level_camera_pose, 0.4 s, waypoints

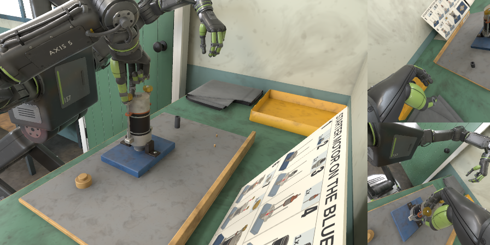R -125 222 562, 1 100 0, 1 0 100, 19, tips 15 31 125, 24 64 126, 6 67 125, -10 40 66, -22 39 59. L 100 188 945, 0 100 0, -56 0 83, 33, tips 15 -23 125, 24 -70 125, 6 -71 125, -10 -40 66, -22 -39 59. Base. Camera 427, 2 46 89, 100 -5 0
R469555391501600500501500600019t500500500i500500500m500500500r500500500l500500500 L525547486500600500444500583033t500500500i500500500m500500500r500500500l500500500 B500500500

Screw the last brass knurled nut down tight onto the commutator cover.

R469556391501600499565500576002t501513495i499493498m500491498r500500495l501501497 L525547486500600500444500583032r500499499l500500499
